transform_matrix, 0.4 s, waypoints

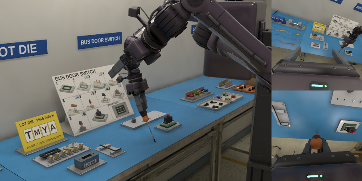R 410 31 1053, -29 2 -96, -6 -100 0, 32. L 255 463 1328, 73 -23 -64, -16 -97 16, 110. Base. Camera -199 1287 1510, 44 -86 -26, -89 -46 0
right matrix: 0.954 -0.059 -0.293 0.410 -0.056 -0.998 0.017 0.031 -0.294 0.000 -0.956 1.053; gripper: 0.032
left matrix: 0.661 -0.160 0.734 0.255 0.015 -0.974 -0.225 0.463 0.751 0.160 -0.641 1.328; gripper: 0.110
base: 0.000 0.000 0.000

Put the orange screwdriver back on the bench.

right matrix: 0.998 -0.060 -0.014 0.487 -0.060 -0.998 -0.002 0.026 -0.013 0.002 -1.000 0.973; gripper: 0.028
left matrix: 0.660 -0.160 0.734 0.255 0.014 -0.974 -0.225 0.463 0.751 0.159 -0.641 1.328
